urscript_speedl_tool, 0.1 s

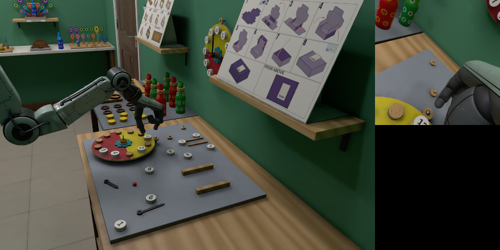R -146 517 1099, 1 100 0, 80 -1 60, 22, tips 19 27 149, 20 85 150, 8 52 89, -14 49 79. Base. Camera 610, 1 42 91, 100 -2 0

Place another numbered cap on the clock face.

speedl(in_tool([-0.099, 0.157, -0.022, -0.01, 0.00, 0.44]), a=5)
rq_move(201)
set_thumb([0.000, 0.000, 0.000])
set_index([0.000, 0.000, 0.000])
set_middle([0.000, 0.000, 0.000])
set_ring([0.000, 0.000, 0.000])
set_base([0.000, 0.000, 0.00])
